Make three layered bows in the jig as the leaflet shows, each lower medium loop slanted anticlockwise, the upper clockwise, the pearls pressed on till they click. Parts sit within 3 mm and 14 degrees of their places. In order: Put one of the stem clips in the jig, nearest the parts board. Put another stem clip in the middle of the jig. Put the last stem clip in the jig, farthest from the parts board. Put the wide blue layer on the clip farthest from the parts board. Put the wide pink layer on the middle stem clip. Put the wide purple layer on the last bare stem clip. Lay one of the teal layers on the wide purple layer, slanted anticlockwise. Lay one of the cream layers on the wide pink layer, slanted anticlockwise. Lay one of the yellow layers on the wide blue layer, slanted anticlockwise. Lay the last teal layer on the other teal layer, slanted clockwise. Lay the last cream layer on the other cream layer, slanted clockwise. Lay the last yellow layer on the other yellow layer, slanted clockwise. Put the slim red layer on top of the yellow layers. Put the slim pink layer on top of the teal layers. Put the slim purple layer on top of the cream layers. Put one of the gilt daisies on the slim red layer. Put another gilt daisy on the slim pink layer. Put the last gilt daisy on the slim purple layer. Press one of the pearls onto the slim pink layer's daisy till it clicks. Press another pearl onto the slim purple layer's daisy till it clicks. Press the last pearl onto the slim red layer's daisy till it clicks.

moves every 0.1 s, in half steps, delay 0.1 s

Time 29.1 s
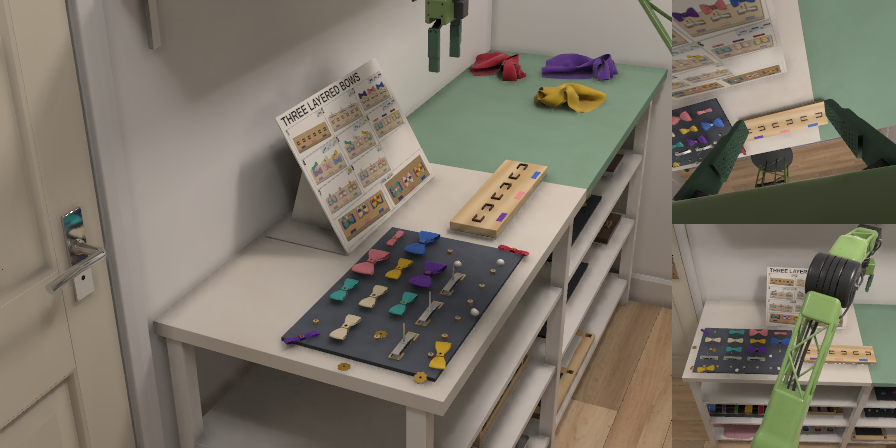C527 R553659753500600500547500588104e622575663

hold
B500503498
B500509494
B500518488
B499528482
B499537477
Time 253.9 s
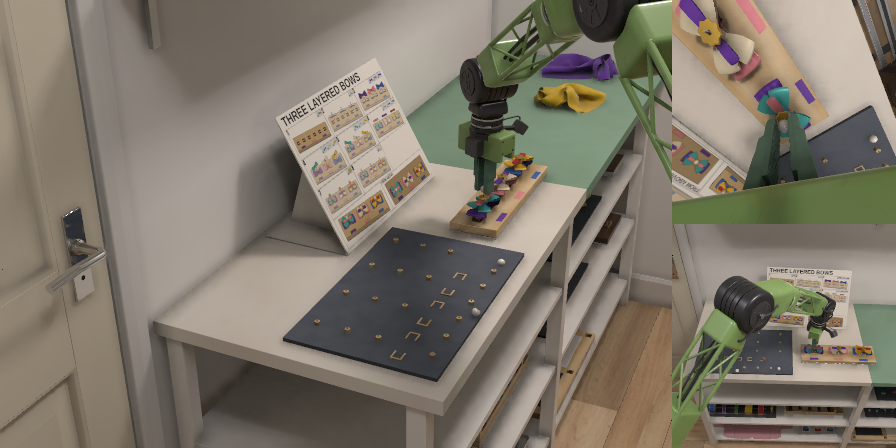C527 R568714699500600500564500423013e604590607

R500512500
R500508500
hold
hold
hold
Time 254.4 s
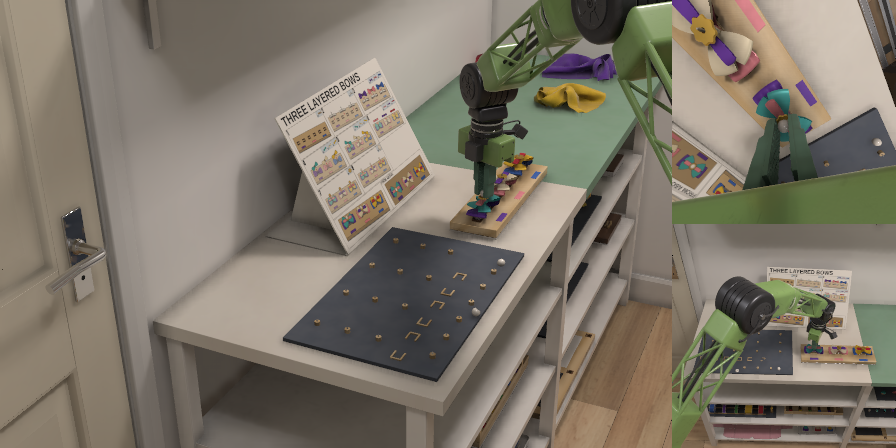C527 R568716699500600500564500423013e603591608

R500504500
R500508500
R502514499
R502518499
R500520500
R500518500499500498500
R500512500
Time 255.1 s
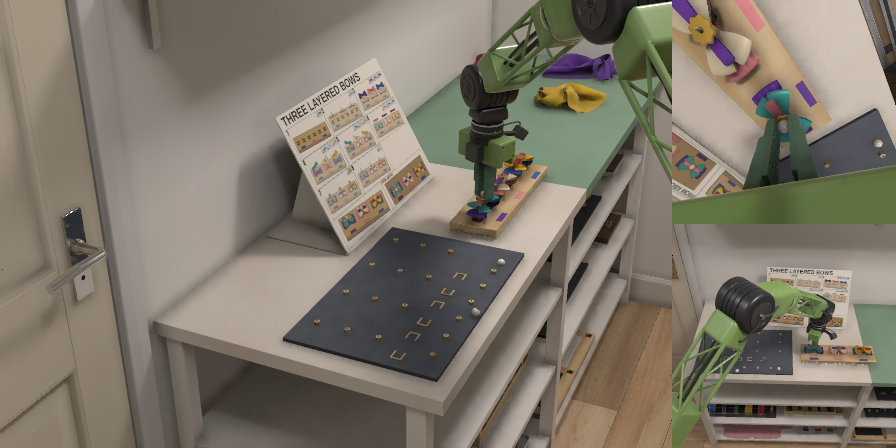C527 R568717699500600500564501423013e603591608

R500506500
R500498500
R500492500
R500492500
hold
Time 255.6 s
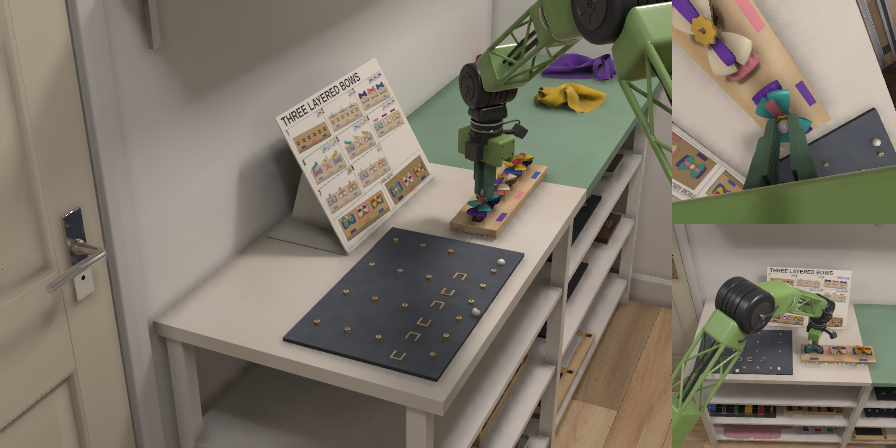C527 R568716699500600500564500423013e603591608

hold
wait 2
R500504500
R500506500
R500506500
hold
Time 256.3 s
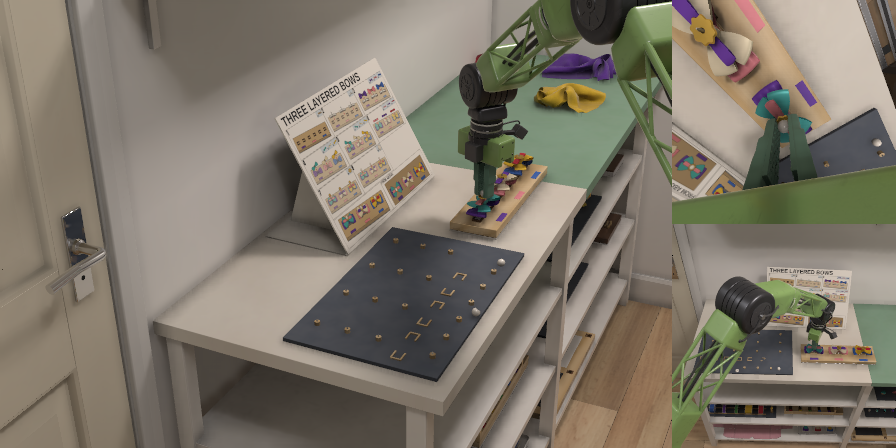C527 R568716699500600500564500423013e603591608

hold
hold
R500500500500500500510
R500500500500500500509
hold
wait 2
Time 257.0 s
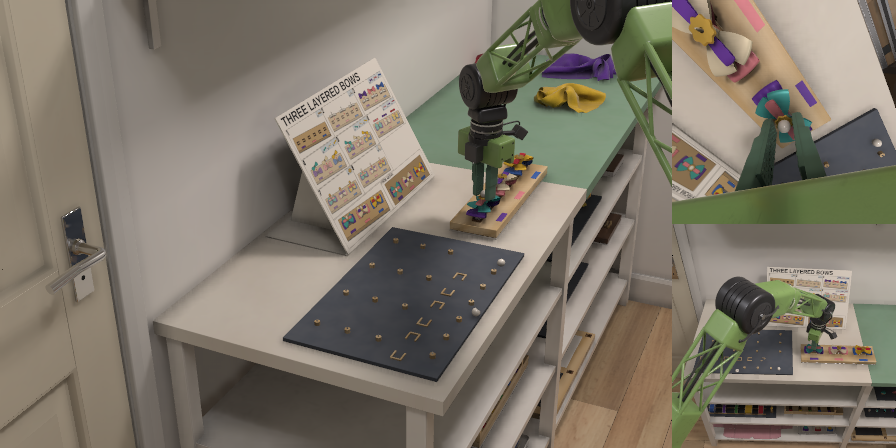C527 R568717699500600500564500423022e603591608

hold
R500482500
R499466494
R501468463
R504488433
R505502412
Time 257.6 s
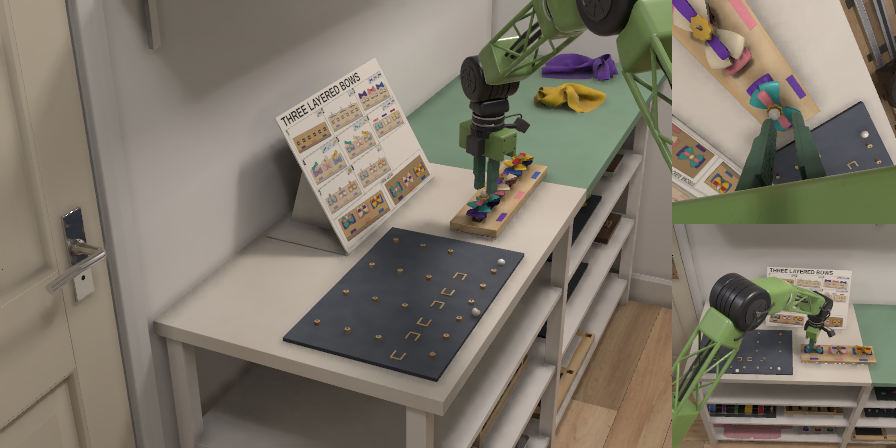C527 R568711693500600500564500423022e604587604

R504512402
R504518399
R504522399
R504524406
R504524415
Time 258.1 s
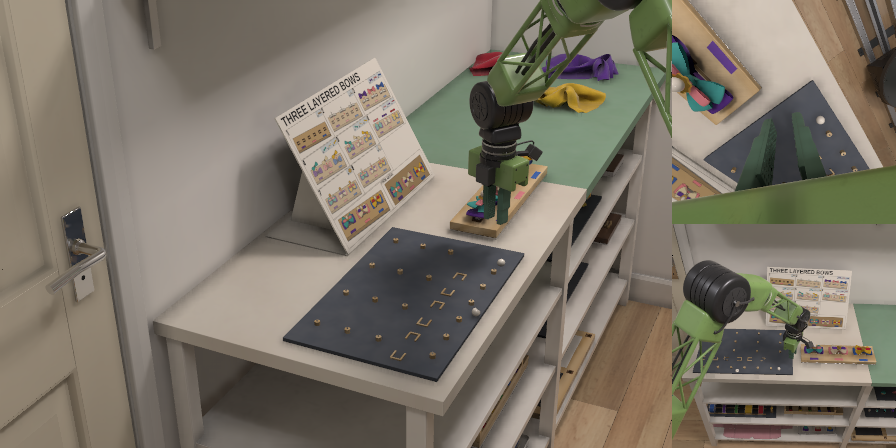C527 R570716666500600500564500423022e604574591

R505524430
R502524447
R502522468
R501518484
R501508493
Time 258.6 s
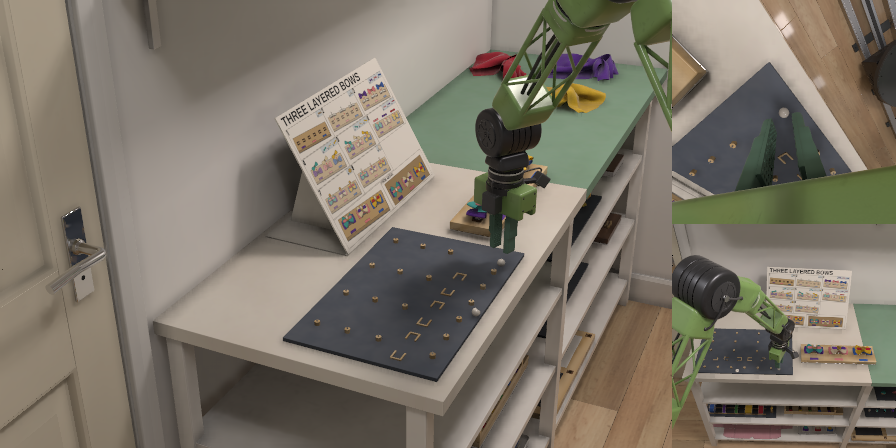C527 R571722651500600500564500423022e603570585

R499502498
hold
hold
hold
R499510503500498500500
R499522507
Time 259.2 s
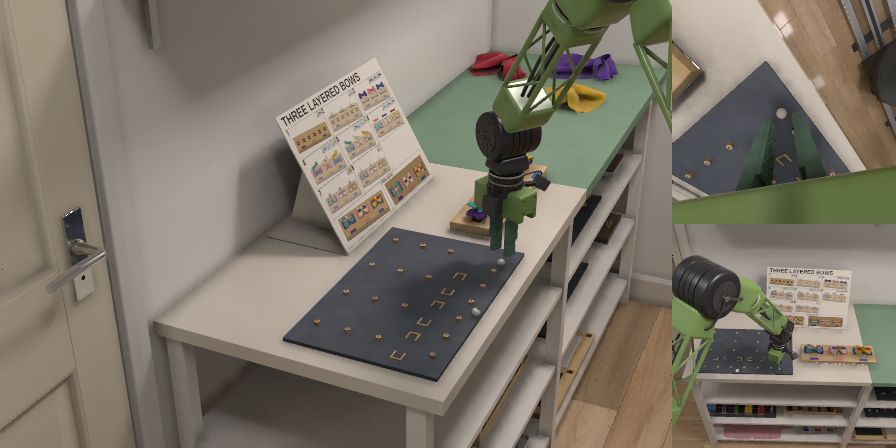C527 R571723651500600500564500423022e602570585

R501530506
R501530502
R500522500
R500514500
hold
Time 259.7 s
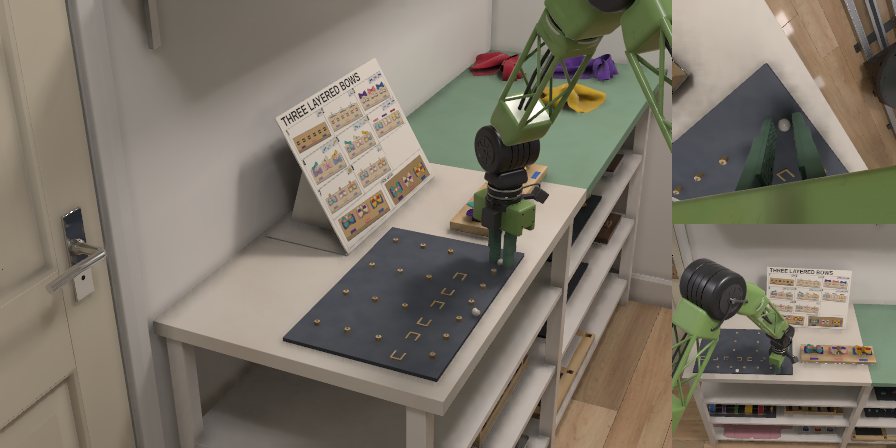C527 R571730652500600500565500424022e600574589

hold
hold
R500500500500500500478
hold
hold
hold
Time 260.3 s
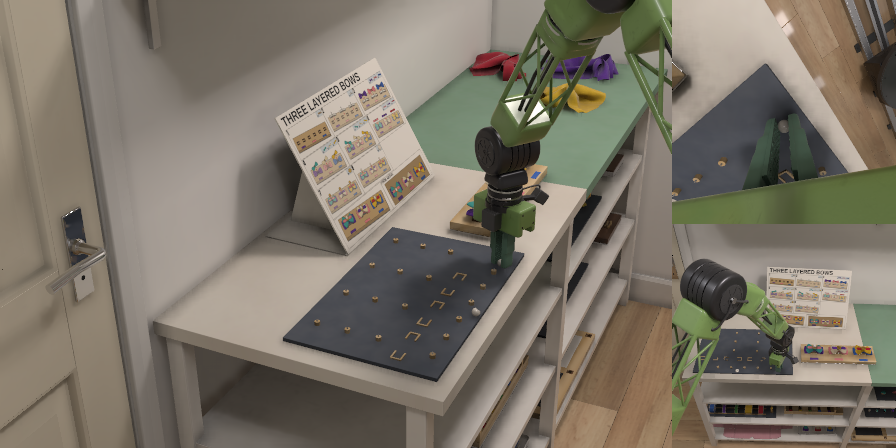C527 R571730652500600500565500424013e600574590

hold
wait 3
R500488500
R500474504
R505462531
R510458564
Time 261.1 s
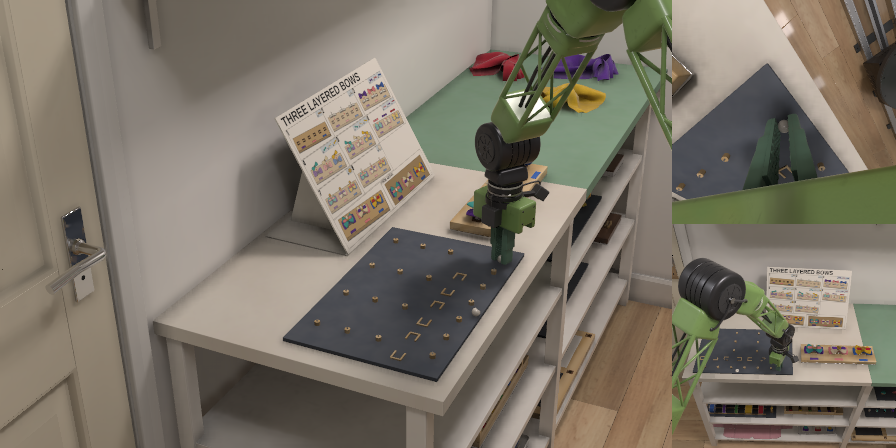C527 R571727652500600500565500424013e601573588

R513460588
R514466598
R514470603
R517470604
R516472602
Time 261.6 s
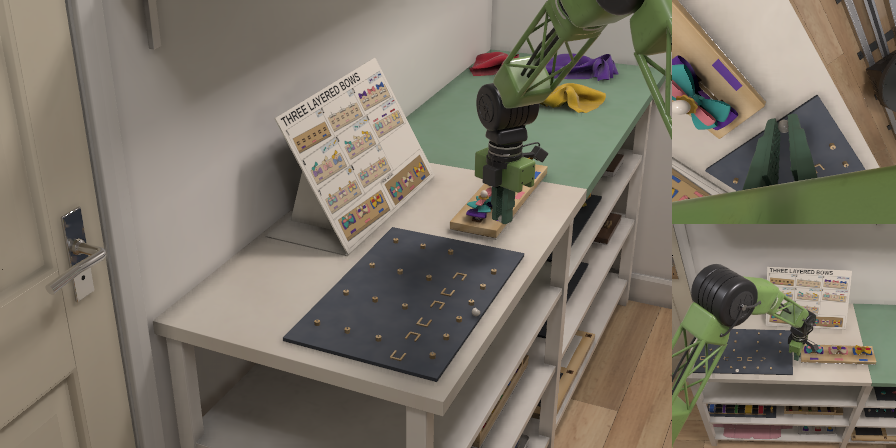C527 R574717676500600499565499424013e606577595

R517474604
R515474605
R515474605
R515480600
R514488594
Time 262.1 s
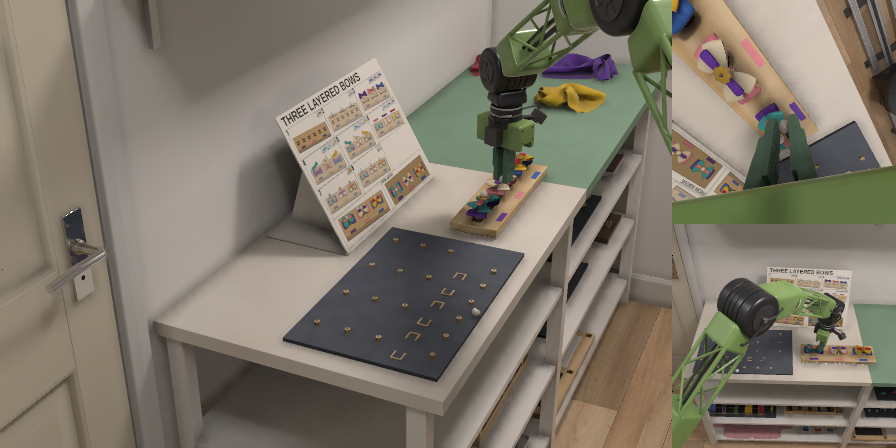C527 R578709705500600499565499424013e610589609

R513500579
R509512561
R505518536502500499500
R502520517
R500510504
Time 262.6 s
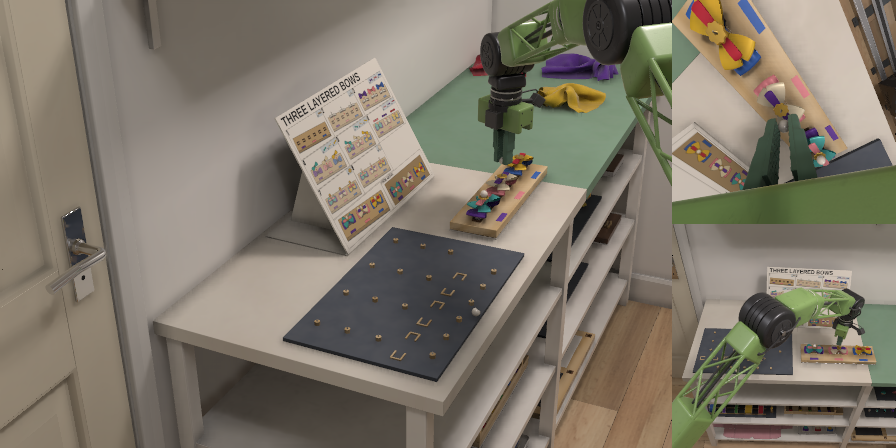C527 R581710723501600499565499424013e611604621

hold
hold
hold
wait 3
R503510501
R503518501
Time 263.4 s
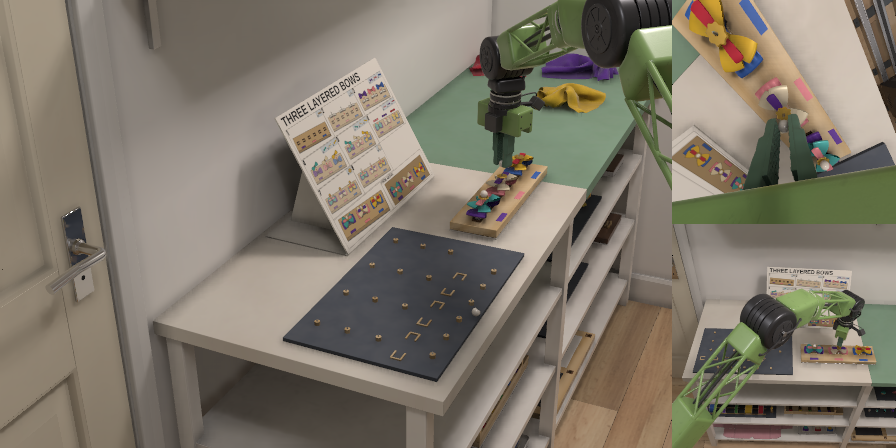C527 R581711724501600500565500424013e611605621

R501518502
R500512500
R500512500
R500512500
R500508500
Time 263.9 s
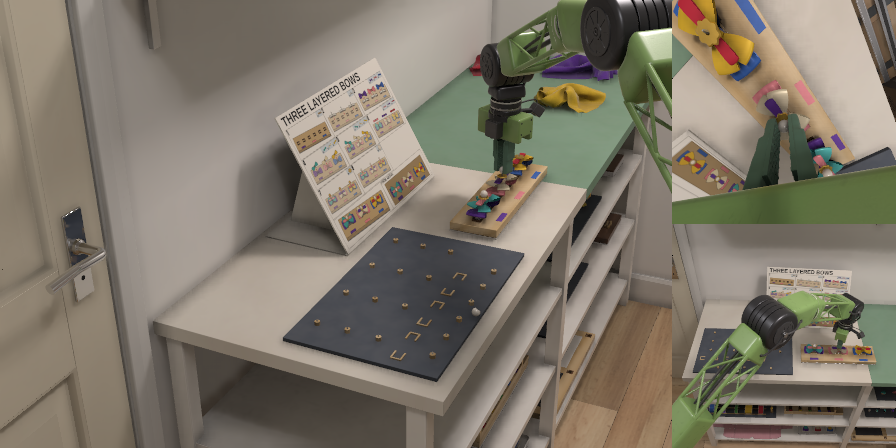C527 R582715724501600500565500424013e611606622

hold
hold
R501504502
R501510502
R500514500
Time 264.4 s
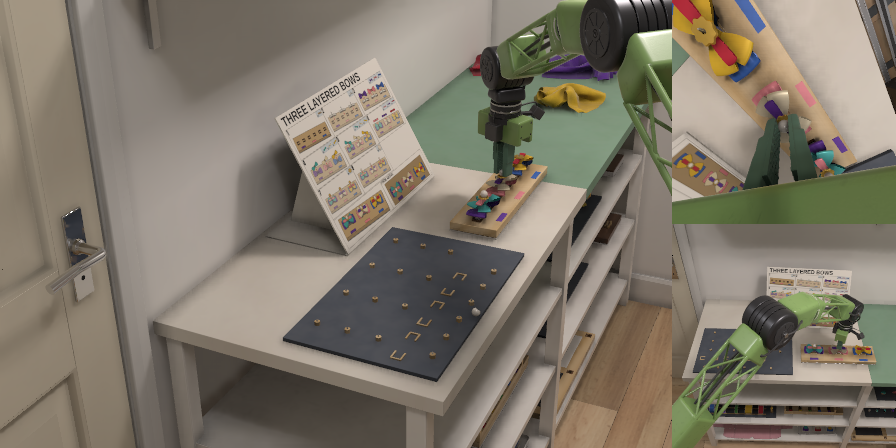C527 R582716724501600500565500424013e611607623

R500518500
R500520500
hold
R500514500
R500508500
R500500500
R500494500
